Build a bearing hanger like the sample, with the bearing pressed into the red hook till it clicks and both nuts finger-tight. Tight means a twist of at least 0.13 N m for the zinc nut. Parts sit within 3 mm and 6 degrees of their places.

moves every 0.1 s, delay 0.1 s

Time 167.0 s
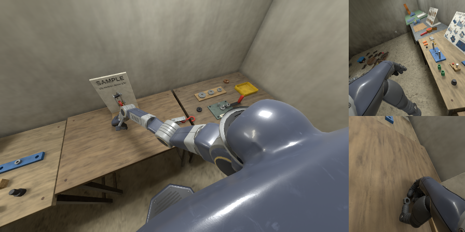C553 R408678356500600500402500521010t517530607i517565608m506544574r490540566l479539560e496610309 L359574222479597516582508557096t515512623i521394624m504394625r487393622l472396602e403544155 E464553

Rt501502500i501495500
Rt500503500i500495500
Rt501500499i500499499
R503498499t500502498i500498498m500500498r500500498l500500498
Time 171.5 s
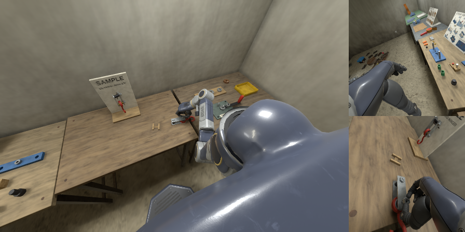C553 R516664372500600500403500523005t518532607i518560608m507545564r490542558l478541552e536630296 L358574223479597516582508557096t515512623i521394624m504394625r487393622l472396602e402544154 E464553

R501504499
R501503499
hold
hold
R501501499500523500500
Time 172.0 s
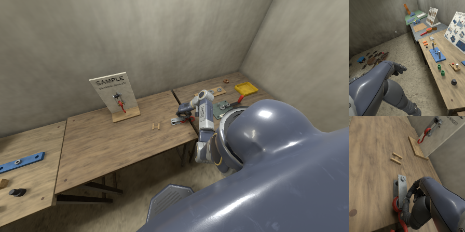C553 R516666372500600500403500523005t518532607i518560608m507545564r490542558l478541552e536630296 L358574223479597516582508557096t515512623i521394624m504394625r487393622l472396602e402544155 E464553

R501501499500546500500
R502500498500553500500t499502499i501495497r500501499
R502500498500552500500
R501501498500549500500
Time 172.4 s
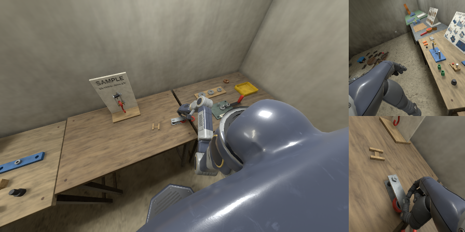C553 R517666372500600500429500570005t517532606i518560608m507545564r490542558l478541552e535633282 L358574223479597516582508557096t515512623i521394624m504394625r487393622l472396602e402544155 E464553

R501500499501546500500
R501500498501544500500
R501500498501543500500
R501500498500544500500
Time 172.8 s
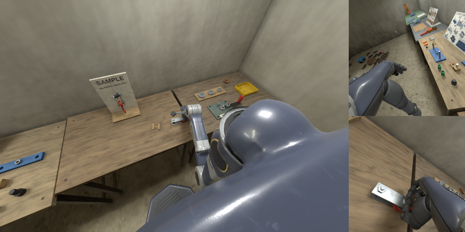C553 R517666371500600500492500600005t517532607i518560608m507545564r490542557l478541552e536634272 L358574223479597516582508557096t515512623i521394624m504394625r487393622l472396602e402544155 E464553

R500501498500548500500
R500501498500552500500
R500500498500554500500
R500500499499555500500
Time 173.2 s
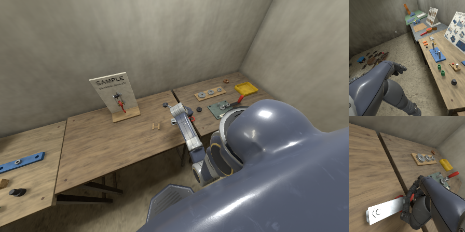C553 R517666371499600500560500580005t517532607i518560607m507545564r490542557l478541552e533634279 L358574223479597516582508557096t515512623i521394624m504394625r487393622l472396602e402544155 E464553

R499501499499555500500
R499500499500554499500
R499500499499547500500
R499500499499538500500
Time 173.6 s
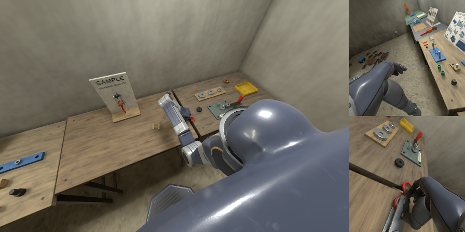C553 R517666371500600501599500510005t517532607i518560607m507545564r490542557l478541552e522628297 L358574223479597516582508557096t515512623i521394624m504394625r487393622l472396602e402544155 E464553

R500500500500534500500
R500500499500525501500e481486515
R500500499
R500500499499502500500
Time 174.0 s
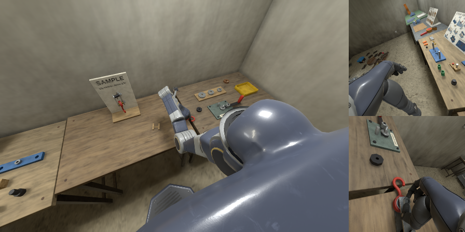C553 R516666370500600501593500464006t516532607i518560607m507545564r490542557l478541552e513622306 L359574222479597516582508557096t515512623i521394624m504394625r487393622l472396602e403544154 E464553

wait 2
Rt500501499i500497499
Rt500499500i500501500
Rt500498500i500502500
Rt500497500i500503500
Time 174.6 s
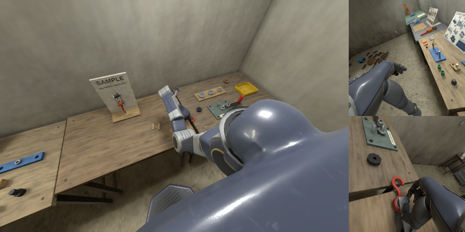C553 R516666370500600500591499460006t517532606i518560608m507545564r490542557l478541552e512621307 L359574222479597516582508557096t515512623i521394624m504394625r487393622l472396602e403544154 E464553

Rt500496500i500504500
Rt500496500i499505500m500499503r500500502l500500502
Rm500499506r500498503l501498503
Rm500499507r500497504l501497503
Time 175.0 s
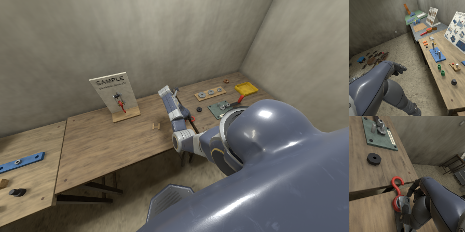C553 R516666370500600500592500460012t517528606i518565608m507545564r490542557l478541552e512621307 L359574222479597516582508557096t515512623i521394624m504394625r487393622l472396602e403544154 E464553

R502500500500487500500m500500506r500498504l500498503
R502500500500466500500m500500504l500499503
R502499500500454500500r500500502
R502499500501451500500r500500502
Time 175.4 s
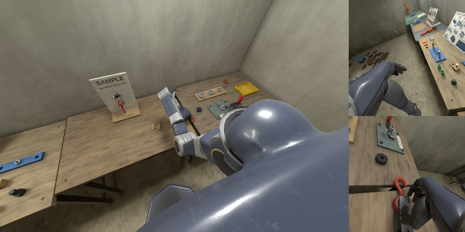C553 R517666370500600500599500483014t517526606i517567608m507544573r490540563l478538557e516625301 L359574222479597516582508557096t515512623i521394624m504394625r487393622l472396602e403544154 E464553

R503500500501450501500m500500501r500500502l501501501
R502500500500450500500
R502500501500451500500r500501501l500501501
R501500501500451500500l500500501
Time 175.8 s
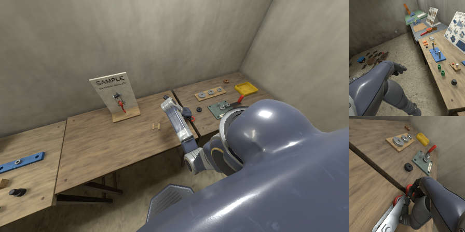C553 R517666371500600500583500556014t517526606i517567608m507544574r490540565l479539558e528632286 L359574222479597516582508557096t515512623i521394624m504394625r487393622l472396602e403544155 E464553

R502500501500452500500l500500501
R502500501500454500500
R502500501501455501500
R501500502501456501500
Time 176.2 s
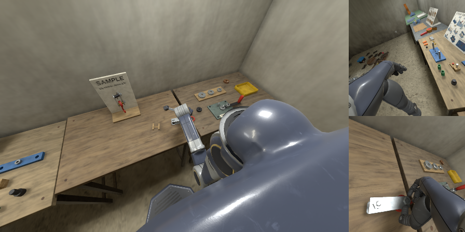C553 R517666371501600499532500595014t517526606i517567608m507544574r490540566l479539559e535634273 L358574223479597516582508557096t515512623i521394624m504394625r487393622l472396602e402544155 E464553

R501500502500457501500
R501500502500457501500
R501500502500455501500
R501500501500453500500
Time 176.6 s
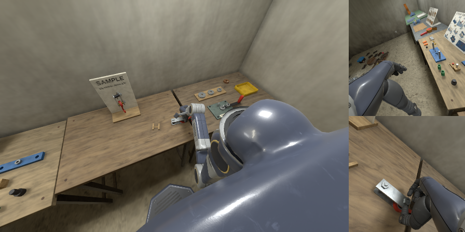C553 R517666372500600500466500594014t517526606i517567608m507544574r490540566l479539560e534634275 L358574223479597516582508557096t515512623i521394624m504394625r487393622l472396602e402544155 E464553

R500500500500451500500
R500500500500450500500
R500499500500450501500
R500499499500450500500
